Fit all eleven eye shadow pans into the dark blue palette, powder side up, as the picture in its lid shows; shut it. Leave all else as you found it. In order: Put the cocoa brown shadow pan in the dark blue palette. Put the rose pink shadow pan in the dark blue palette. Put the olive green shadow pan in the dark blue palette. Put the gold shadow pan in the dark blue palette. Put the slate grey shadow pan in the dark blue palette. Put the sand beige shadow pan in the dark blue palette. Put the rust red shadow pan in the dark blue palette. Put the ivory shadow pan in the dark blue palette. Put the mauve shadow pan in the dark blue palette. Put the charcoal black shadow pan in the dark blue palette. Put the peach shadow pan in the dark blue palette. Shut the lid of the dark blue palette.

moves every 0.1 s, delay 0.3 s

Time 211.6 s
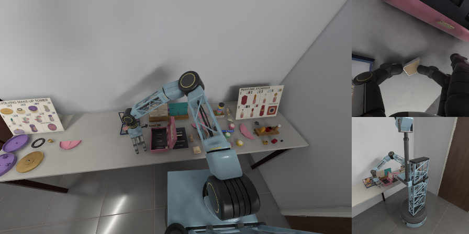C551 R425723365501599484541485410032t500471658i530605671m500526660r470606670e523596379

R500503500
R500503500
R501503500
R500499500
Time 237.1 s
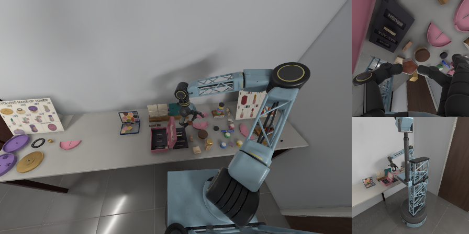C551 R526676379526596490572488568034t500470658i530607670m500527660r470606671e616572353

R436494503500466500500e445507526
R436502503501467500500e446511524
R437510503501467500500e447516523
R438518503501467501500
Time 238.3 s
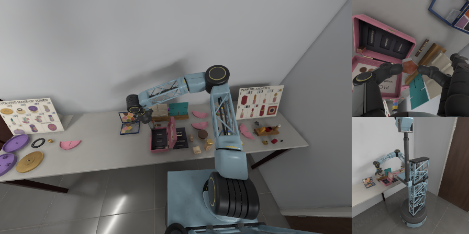C551 R455684384517596524449488585034t500470658i530605671m500527660r470605671e554589380

R445539511500470502500
R445539511500471503500
R450538511500473503500e473534501
R458535510500477502500e478532500
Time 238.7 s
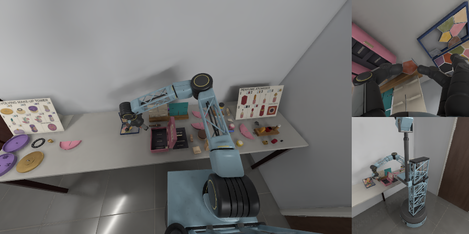C551 R429701388503596528415488552034t500470658i530605671m500527660r470605671e538601383

R471528508500484502500
R483519505500490502500
R492510503500495502500
hold
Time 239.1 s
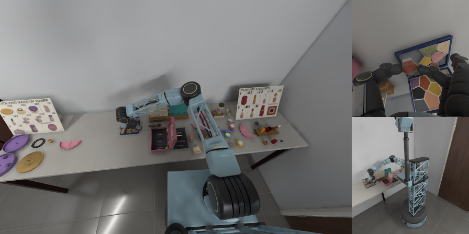C551 R411714391494596526403488522034t500470658i530605671m500527660r470605671e525614383

Rt500502499i500501499m500496498r500501499
Ri500503498r500503498
Ri500504498r500504498
hold
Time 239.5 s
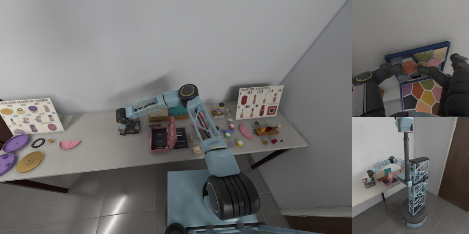C551 R406719392490596525402486513034t500470658i530605671m500527660r470605671e522618383

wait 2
R500501500500501500500
R499502499500502500500
R499502499500503500500i500501499r500501499
hold
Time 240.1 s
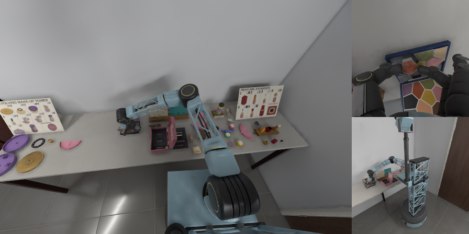C551 R406719393490596525402486513034t500470658i530609669m500527660r470609669e523618383

R500501500
R500503500
R500505500
R501506500
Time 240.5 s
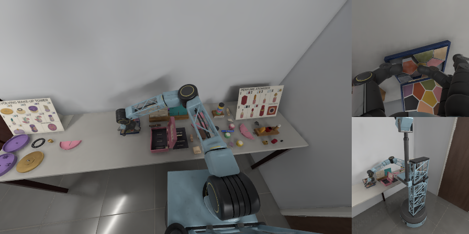C551 R406720392490596526402486516034t500470658i530610668m500527660r470610668e522618383

R501505500
R500504499
R500500500
hold
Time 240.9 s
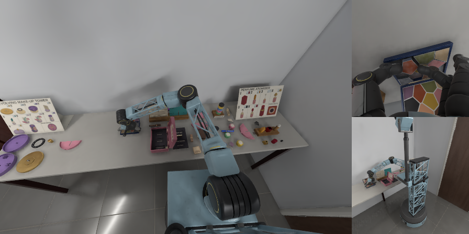C551 R406722392490596526402486516034t500470658i530610668m500527660r470610668e521619383

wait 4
R500499499
hold
R499499499
R498499500
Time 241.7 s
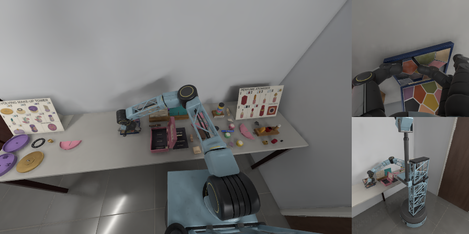C551 R406722393490596526402486516034t500470658i530610668m500527660r470610668e521619382

R497499499
hold
R499500499
hold
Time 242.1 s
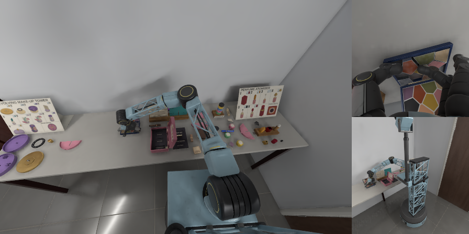C551 R405722392490596526402486516034t500470658i530610668m500527660r470610668e521619382

hold
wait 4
Rt500501500m500498499
Rt500499500m500499500
Rm500501500
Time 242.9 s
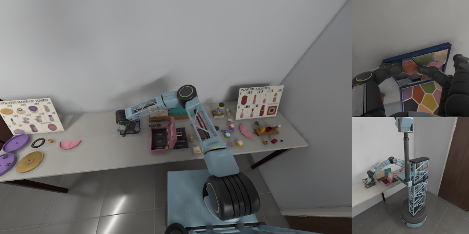C551 R405722392490596526402486516034t500470658i530610668m500527660r470610668e521619382

Rt500499500
Rt500499500m500502500
Rt500497500i500505497m500504500r500505497
Rt500494501i500509493m500507500r500509494
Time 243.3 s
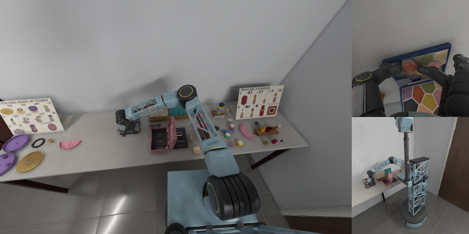C551 R405722392490596526402486516034t500469658i530610668m500527660r470610668e520619382

Ri500510492r500511492
Ri500509493r500508493
Rt500498500i500506495r500506495
R501498500
